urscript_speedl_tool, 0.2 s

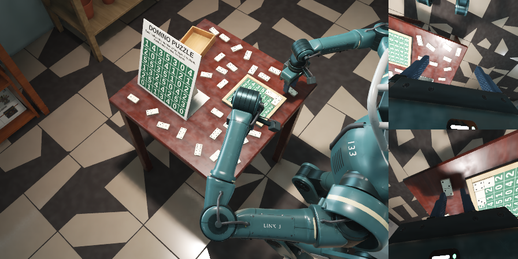R 332 1116 838, -1 100 1, -76 0 -65, 34. L 100 919 492, 0 100 0, -56 0 -83, 110. Base. Camera 1879, -4 86 50, 100 4 0

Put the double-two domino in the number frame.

speedl(in_tool([0.032, -0.051, 0.027, 0.00, -0.01, 0.10]), a=5) # right
rq_move(177) # right
speedl(in_tool([0.000, 0.000, 0.000, 0.00, 0.00, 0.00]), a=5) # left
rq_move(0) # left
set_base([0.000, 0.000, 0.00])
